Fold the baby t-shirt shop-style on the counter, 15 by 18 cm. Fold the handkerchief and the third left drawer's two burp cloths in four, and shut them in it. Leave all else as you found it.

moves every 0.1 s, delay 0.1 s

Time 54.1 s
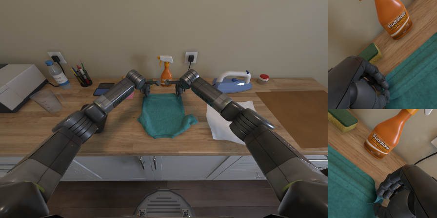C548 R520629398500600505490495599013t515534623i521561625m504563625r488565622l472566609e571586307 L471629398500600505490505401007t516462622i520442624m504439624r487438622l473436609e422588306 E500548

R500500490500499500500 L500499490500501500500m500497501
R500502491 L500502490
R500504491500499500500i500503501 L500503491500501500500
R500505492 L500506493
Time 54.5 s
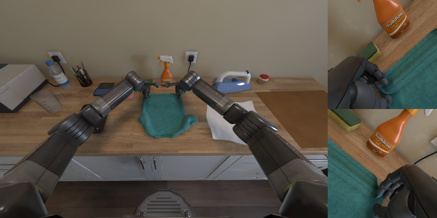C548 R521629394500600505489495599019t515530624i521563625m504564625r488565622l472567609e573588305 L471629394500600505489505401019t515470624i521436625m504436625r487435622l472433609e419589305 E500548

R500507494 L500507495500501500500
R500507497 L500508497
R500508498 L500508498
R500508499 L500508498
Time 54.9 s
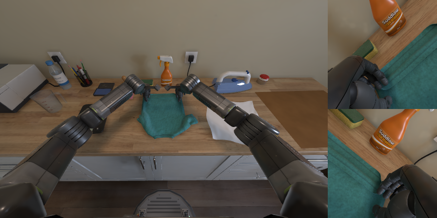C548 R521632393500600505489495599020t515529624i521564625m504564625r488565622l472567609e574590304 L471633393500600505488505401020t515471624i521436625m504436625r487435622l472433609e419591304 E500548

R500508499 L500507498
R500506499 L500506498
R500504498 L500505499
R500502499
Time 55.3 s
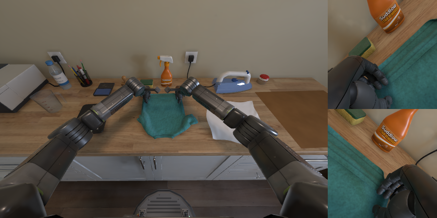C548 R521636393500600505489495599020t515529624i521564625m504564625r488565622l472567609e573591304 L471636392500600505488505401020t515471624i521436625m504436625r487435622l472433609e419592303 E500548

L500500499
R500499499
hold
hold
hold
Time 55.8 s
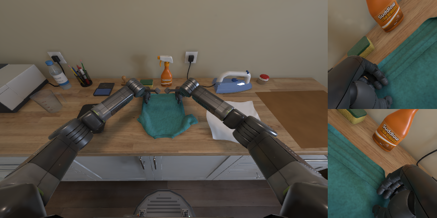C548 R520636393500600505489495599020t515529624i521564625m504564625r488565622l472567609e573591304 L471637393500600505488505401020t515471624i521436625m504436625r487435622l472433609e419593303 E500548

R500499499 L500499499
R500500499 L500500499
R500501499 L500501499
R500501499 L500501499
R500501499 L500501499
hold
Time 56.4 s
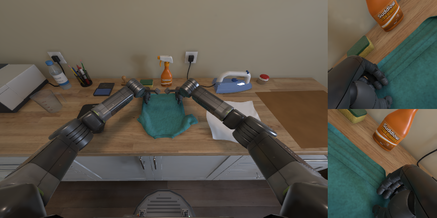C548 R520637393500600505489495599020t515529624i521564625m504564625r488565622l472567609e573591304 L471637393500600505488505401020t515471624i521436625m504436625r487435622l472433609e419593303 E500548

R500501499 L500501499
R500501499 L500501499
R500501499
R500501499 L500501499
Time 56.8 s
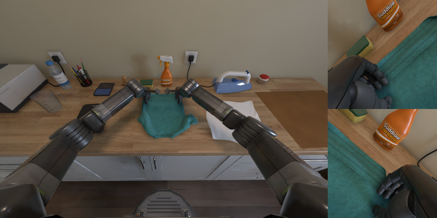C548 R520638393500600505489495599020t515529624i521564625m504564625r488565622l472567609e573592304 L471638393500600505488505401020t515471624i521436625m504436625r487435622l472433609e419593303 E500548

Lt501500500
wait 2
R501501500t500493500i500506500m500506500r500505500l500506500 L500501500t501507500i500493500m500493500r500494500l500494500
R501501501t501486500i500511500m500512500r500511500l500511500 L500501501t501515500i499486500m500486500r500488500l500488500
R500501502t501478500i500516500m500516501r500513500l500515500 L501501502t501523500i499479500m501479499r500487500l500485500
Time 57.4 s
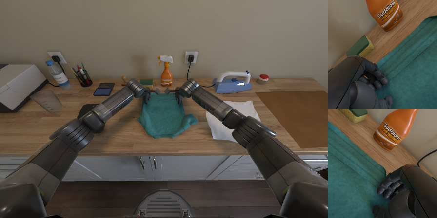C548 R520638393500600505489495599030t515525624i521570625m504570625r488570622l472573610e573591304 L471638393500600505488505401030t515474624i521429625m504429625r487429622l472428609e420593303 E500548

R500501502499500500500t501472499i500517500m500517500r500515500l500517499 L501500502499500500500t501529499i499476499m501476499r500485500l500483500
R501501502t501469497i500517500m500517500r500517500l500516498 L500501502t501532498i500483500m500482500r500483500l500484498
R501501502t501469495i500517500m500517500r500519500l500514496 L499501502t501531495i501487500m499486500r500481500l500485496
R500500502t500477495i500512500m500512500l500509497 L499500502t500522495m499494501
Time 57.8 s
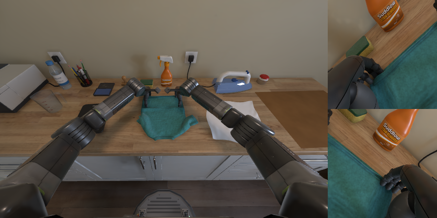C548 R521638394500600504489496599086t516491622i521592626m504591625r488592622l472594607e571591305 L471638395500600504488504401091t517511622i521404625m504404625r487408622l472406608e421592304 E500548

R500499502m500508500l500505498 L500499502500500500500
R500499502500500500500t499503502 L500499502t499498501
R500499502t499513505m500503500 L500500502t499487504
R500499503t499515505m500501500r500499500l500499500 L500500502t499485505
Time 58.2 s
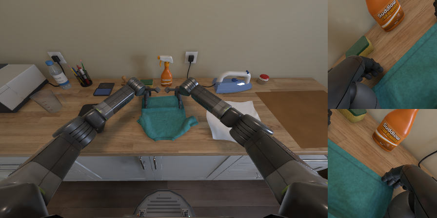C548 R520638396500600504489496599096t515484622i521598626m504599625r488598622l472599605e570590305 L471638396500600504488504401096t516516621i521401625m504402626r487402622l472403606e422592304 E500548

R500500503499500500500t500517504i500497501m500498500r500495500l500496502 L500500503499500500500t499488503
R500501503t500521503i500493501m500495500 L500502503t500490502
R500501503t501525503i500489501m500493500 L500502503t500491502
R501501503t501518502i500492501r500498500l501498501 L500501503t500492502
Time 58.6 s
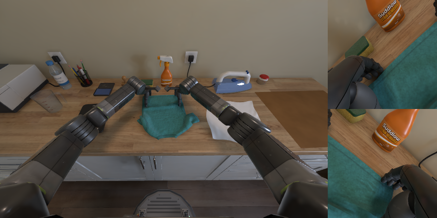C548 R520638398500600502489498599075t515503626i521591627m504595625r488594622l472595607e568589307 L471638397500600502488502401091t515507624i521401625m504402626r487402622l472403606e424591306 E500548

R501502503t501508500i500497500r500497500l501497501 L500501503
R501503503t500499499i500502499 L500501503500500500500t500494501
R500502503500500499500t500496499i500503499m500501500l500498501 L500502503
R500501502t500497499m500499500r500497500l500498501 L500501503
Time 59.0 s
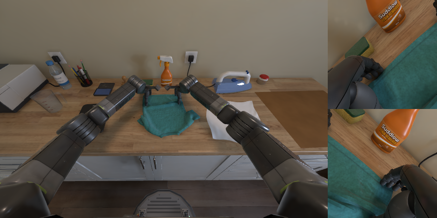C548 R520638399500600502489498599069t515507626i521590626m504592625r488591622l473592608e567588308 L471638399500600502488502401087t514504625i521401625m504402626r487402622l472403606e426590307 E500548

R500501502500500500500t500498499l500497501 L499501503
R501500502t500498500r500497500 L499501502500500500500t501496500
R501500502500500500500t500499500 L499501502
R500500503m500499500r500498500l500499500 L500500502t501497500
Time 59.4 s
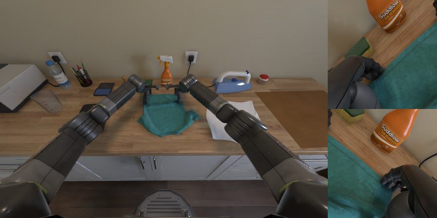C548 R520638400500600501489499599073t516503625i521591626m504591625r488588622l473589609e566588308 L471638400500600501488501401086t515503624i521401625m504402626r487402622l472403606e427589307 E500548

R500500503 L500500503t501498501
R500500502500500500500t499500500 L500500502t501499501
hold
Lt500499500
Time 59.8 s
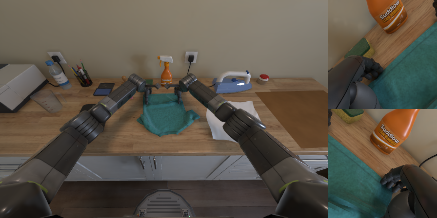C548 R520638401500600501489499599074t515502625i521591626m504591625r488586622l473588609e564587308 L471638401500600501488501401087t515504624i521401625m504402626r487402622l472403606e428588308 E500548

Rm500501500
hold
Ri500501499
hold
Rt500505500i500498500m500499500 Lt500496500i500504500m500502499r500502500l500503501
R500497499t501522499i500489501m500494500 L500497499t500491500i500510500m500508500r500508500l500508503
R500493499t502541494i499479499m500489499 L500492499500500501500t500488500i500513500m500512500r500511500l500512503
R500487499t504552484i499471496m500483498r500497500l500497500 L500486500t500488500i500513500m500512500r500511500l500513501
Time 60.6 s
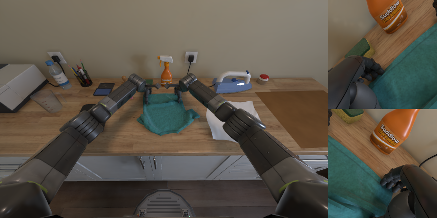C548 R520637401500600501489499599045t516522624i521580626m504585625r488586622l473588609e564586308 L471637401500600501488501401072t515496624i521411625m504409625r487409622l473414610e428588308 E500548

R501482499t505544480i500470492m500478496r500491500l500492500 L500481499t500488500i500513500m500512500r500511500
R502479497500498500500t504528484i500475492m501478496r499486500l500487500 L498478496500498500500t500489500i500513500m500512500r500512500
R504478495500496500500t502515492i500479493m501482497r499484500l500484500 L496477492500496500500t500489500i500512500m500512500r500512500l499506499
R507480491500495500500i499478492r500484500l500485500 L493480488500494500500t500490500i500512500m500512500r500512500l500510500
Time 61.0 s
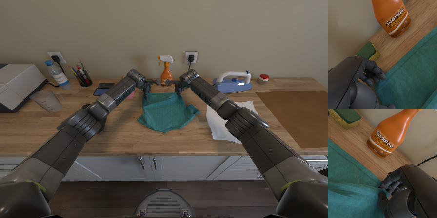C548 R521630400500600501486499599000t519553614i521564624m505562622r487573622l473574609e567585308 L470629400500600501490501400042t515482624i521427625m504425625r487424622l472423609e425586308 E500548

R511484488500495500500t501512495i499479493m500492499r500488500l500488500 L491484484500494500500t500491500i500504500m500507500l500506500
R514488485499495500500t500507497i498482494m500494499r500491500l500491500 L490488481500495500500t500495500i500504500m500505500r500506500l500505500
R515490484499496500500t499501501i499485496m500495500r500494500l500494500 L489489479499495500500t500497500m500504500r500504500
R515491483500496500500t498496503i499488497m500497500r500496500l500496500 L489492478499495500500t500500499i500501500m500501500
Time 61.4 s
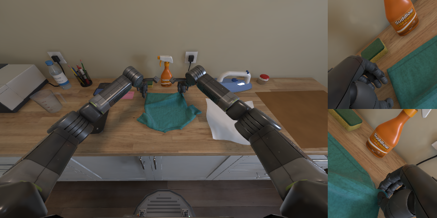C548 R526625395500600500480500598000t519552616i521563625m505559623r487559622l472561609e576585306 L466624393499600501498501400026t515474624i521434625m504433625r487433622l472431609e418587305 E500548

R514493483500496500500t498491505i500492498m500499500r500497500l500497500 L489493478499495500500t502482495i499509498m500505498
R514494482499496500500t498490505m500499500r500497500l500497500 L490493477500496500500t500498500i500501500m500501500
R514494482499496500500t498491505i499496499m500500501 L492494477500495500500t500492498i500504499m500503499e484502492
R514495482500496500500t499494503i500499500 L494496476499495500500t499507502i500496501m500498501
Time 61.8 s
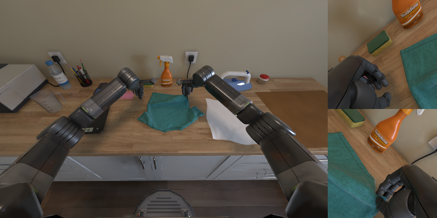C548 R532622388500600500474500597001t516541622i521557624m504558624r487555622l472557609e585586302 L462622384500600501505501400015t516467623i521438625m504436625r487434622l472432609e411589302 E500548

R514496481500496500500t499496502r500499500l500499500 L497498475499495500500
R513497481499495500500r500498500l500498500 L499499475499495500500i500497501
R512498480499494500500t499494501i500504501m500504501r500507500l500506500e520498488 L499500475500495500500
R511500479500494500500t500490501i500508501m500507501r500509499l500510500 L500501475500495500500
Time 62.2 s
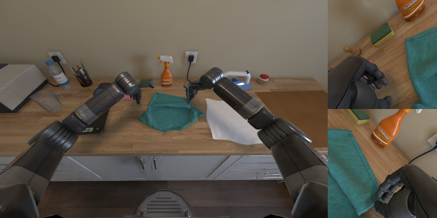C548 R537622381500600500468500595007t515537624i521558625m504559625r487555622l472557609e593587297 L461622375500600500512500401022t515471624i521435625m504434625r487434622l472432609e407592298 E500548

R508501482500495500500r500509499 L500502479500496500500
R504501490t500495500r500506500l500507500 L500501488
hold
hold
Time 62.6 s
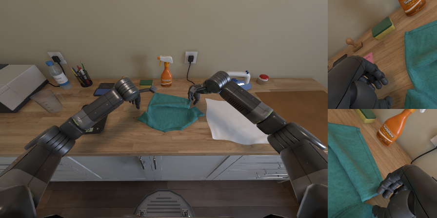C548 R539623377500600500464500593022t515528624i521565625m504565626r487565621l472568609e597587294 L461623370500600500516500401022t515472624i521435626m504434625r487434622l472432609e405594296 E500548

R499499501500501500500t500502500i500499500m500498500r500499500l500498500 L503499497500503500500t500501500i500499500m500499500r500499500l500499500
R499499503500502500500t500505500i500495500m500495499r500495500l500494500 L507499494500506500500t500507500i500493500m500494500r500493500l500493500
R498499506500503500500 L511499491500510500500t500512500i500488500m500488500r500488500l500488500
R498499508500504500500t500501500i500499500m500499500r500496500 L515499489500513500500t500517500i500484500m500484500r500484500l501487500
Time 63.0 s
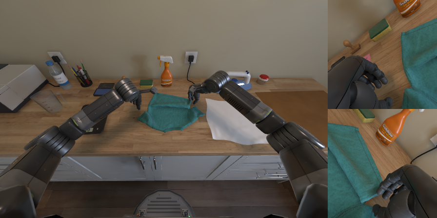C548 R539623378500600500466500594014t515532624i521561626m504561625r487562622l472563609e596587295 L464623368500600500508500400034t515478624i521428626m504428625r487428622l472425610e405594296 E500548

R498499510500504500500t501510497i500495498m500497499 L518499488500516500500t500518500i500483500m500483500r500483500l501486500
R497500511500505500500t500501500i500498500m500499500 L520499487500518500500t500518500i500482500m500483500r500482500l501486498
R497500511501505500500t500506498i500496499m500498499 L520499486500518500500t500517500i500483500m500483500r500483499l500487496
R497500511501505500500t501513495i499492497m500497498 L521499486500519499500l499490496
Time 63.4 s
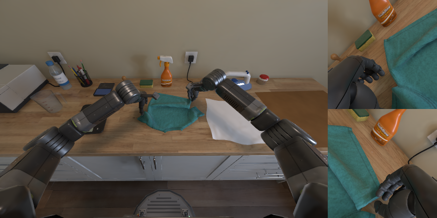C548 R538623383500600500472500596007t515537623i521558625m504559625r487560622l472562609e592587298 L472623363499600500484500401079t515500624i521405626m504406626r487405622l473407608e404594295 E500548

R497500510500505500500t500498501i500501500m500500501 L520499487500518499500l499493497
R497500510500505500500t500501500i500499500m500500501 L520499487500518500500
R497500509500505500500t500501500i500499500 L520499487500518500500
R497501508501505500500t499495502i500503501m500501500 L521499488500519500500
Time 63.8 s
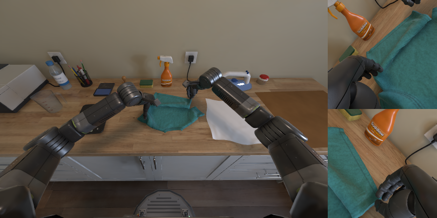C548 R537624387500600499479501598001t516541622i521555624m504558625r487560622l472562609e588586300 L480623358500600500460500408090t515506624i521400626m504401625r487400621l472401605e405594296 E500548

R497501508501505500500 L521499488499519499500
R497501508500505500500 L520498488499518499500
R497501508500506500500 L520498488500518500500
R496502508500505500500 L521499488501519500500
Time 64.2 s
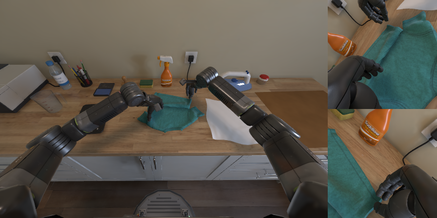C548 R536625391500600500486500599010t514535624i521559625m504560625r487560622l472562609e584586302 L488623354500600500438500422090t515506624i521400626m504401625r487400621l472400605e407594297 E500548

R497503507500505500500 L521501488500518500500
R496504507500505500500 L522502487500518500500e508497506
R497505506501505500500 L522503487500518500500
R497505506501505499500 L521503488500518499500
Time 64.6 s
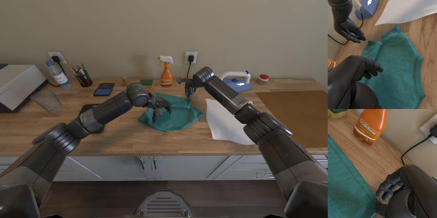C548 R534627394500600500493500600010t514535624i521560625m504560625r487560622l472562609e580586304 L497624349500600500420500440090t515506624i521400626m504400625r487400621l472400605e410593299 E500548

R498506504500505500500 L520504489500519499500
R498506503500505500500 L519505490500519500500
R499508502500505500500 L518507490500518500500
R499510501500505500500 L517508491500518500500
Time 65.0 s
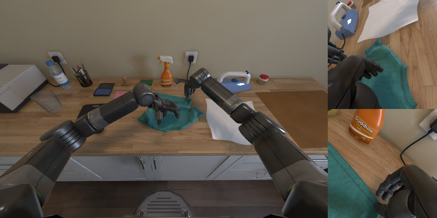C548 R534630396500600500500500600010t514535624i521560625m504560625r487560622l472562609e577587305 L505626345500600500407500463090t515506624i521400626m504400625r487400621l472400605e415593301 E500548

R500511500500504500500 L514510493500517500500
R500510499501503500500 L511513494500515500500
R500508499501502500500 L508517495500511500500
R499505499500502500500 L504517496500507500500
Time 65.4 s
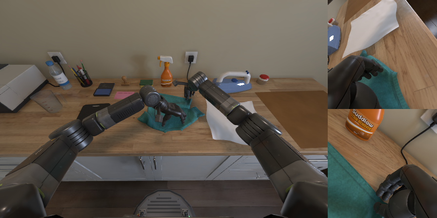C548 R534634397500600500505500600010t514535624i521560625m504560625r487560622l472562609e575589304 L510632343500600500401500484090t515506624i521400626m504400625r487400621l472400605e420594302 E500548

R499502499 L501511498
L500504499500501499500
hold
hold
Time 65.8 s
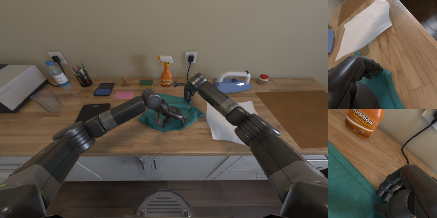C548 R534635397500600500506500600010t514535624i521560625m504560625r487560622l472562609e574589305 L510635343500600500401500486090t515506624i521400626m504400625r487400621l472400605e420595302 E500548

hold
hold
hold
L499499499
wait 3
R500500498 L499500500
R500503498 L499503501
R500505498 L499505502
R500506498 L500506502
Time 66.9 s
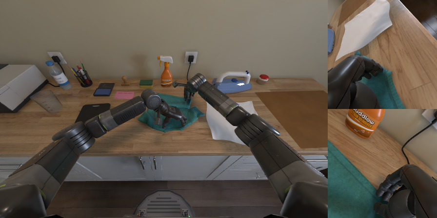C548 R534636396500600500506500600010t514535624i521560625m504560625r487560622l472562609e574590304 L510636343500600500401500486090t515506624i521400626m504400625r487400621l472400605e421596302 E500548

R500505498 L500505502
R500503498 L500504500
R499501498
R499501498 L499501499
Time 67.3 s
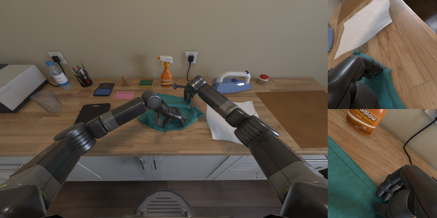C548 R534638396500600500506500600010t515535624i521560625m504559625r487560622l472562609e574591304 L510638344500600500401500486090t515506624i521400626m504401625r487400621l472400605e421596301 E500548

Rt501499500
hold
Ri500499500 L500501499
R500501499 Lm501501500
Rt501498500m499500500 Li500501500
Rm499500501 L499501499
Ri500500501
Li500500499
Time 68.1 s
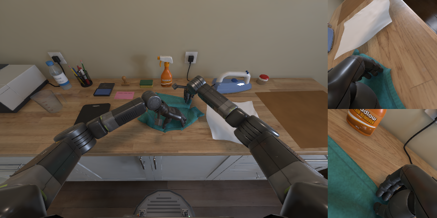C548 R534638396500600500506500600010t515534624i521559625m504559625r487560622l472562609e574591304 L510638344501600500401501486090t515506624i521401626m504401625r487400621l472400605e421596301 E500548

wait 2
Ri500501500
Rt500500501
R500501499i501502500 L499501497i500500501
Rm501501500 L499501495
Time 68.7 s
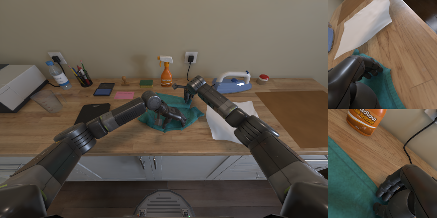C548 R534638396500600500506500600010t515534625i521559626m504559625r487560622l472562609e574591304 L510638344501600500401501486090t515506624i521400625m504401625r487400621l472400605e421597301 E500548

R499501500500499500500 L499501493500501501500m500500501
R499501501m500502500 L499501491500502501500t501499501
R499501501500499500500i500501500 L499502489m499501500
R499501501t500501500 L498502488499502500500
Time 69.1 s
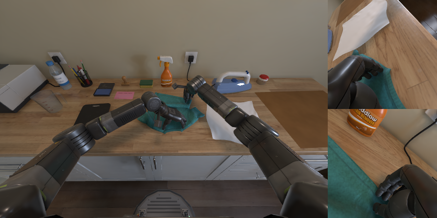C548 R534638397500600500505500600011t515534625i522559625m504560625r487560622l472562609e574590305 L510638342500600501401500488091t515506625i521401626m504400625r487400621l472400605e420597301 E500548

R499500502500499499500 L498502488499503500500t500496501i500501500m500501500r500505500l500503502
Rt500501499i499501500 L498501487t501490501i500505501m501502500
R500501502500498500500 L499501487500502501500t501483502i500508502m501504501
R500501501m500499500 L499501487500502501500t502483501i500508501
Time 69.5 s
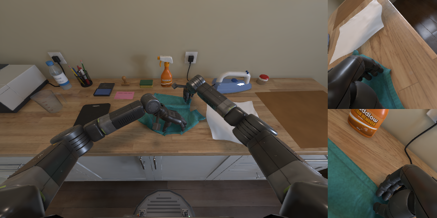C548 R533638398500600500503500600010t515535624i521559625m504560625r487560622l472562609e573590305 L510638337500600500400500491080t514499626i521405626m504402625r487405621l472404606e418598300 E500548

R500500501 L499502487499503500500t501491500i500504500m500502500r500501500l501502501
R500500502500499500500 L499502487499503500500t501500500i500500499r500502500
R500501502m500500501 L499502488t501504499i500499499r500503500l500503501
R499501502500499500500 L498501488500502500500t502505499m500501500r500504500l500503501
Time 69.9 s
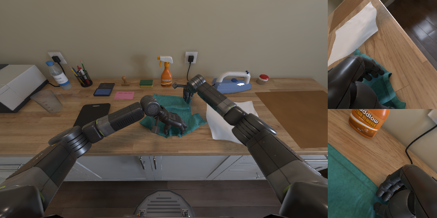C548 R533638399500600500501500600009t515534624i520559625m504558625r487560622l472562609e572589306 L509638333500600500400500494071t513492626i521408626m504405625r487407621l473406607e417598299 E500548

R499500501500499500500i501501500m500501501 L498501488500502500500t502505499i500499500
R499501501 L498501487500502500500t501503499i501500500r500503501l500502501
R499501502500499500500m500502501 L499501488500502500500m500501500
R499500502500499500500i500501501m500503501 L499501488499502500500t501501500i500501500
